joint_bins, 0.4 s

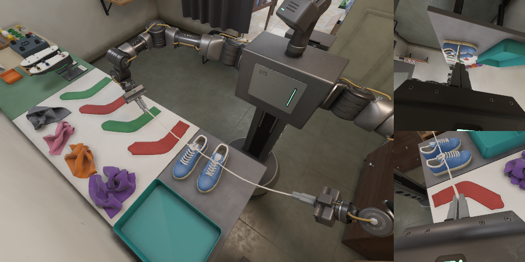R joints 111 71 -116 78 -71 51 -160, 484 -480 209, 8 70 -71, 99 -11 0, 1. L joints 108 78 -113 122 -37 34 -119, 417 283 224, 5 -82 -58, 100 6 1, 0. Torso joints 719. Base. Camera 767 148 920, -41 -39 -83, -65 76 -4

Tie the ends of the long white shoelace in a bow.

151 127 136 156 124 122 163 0 151 113 147 159 134 113 190 0 127 128 128 128
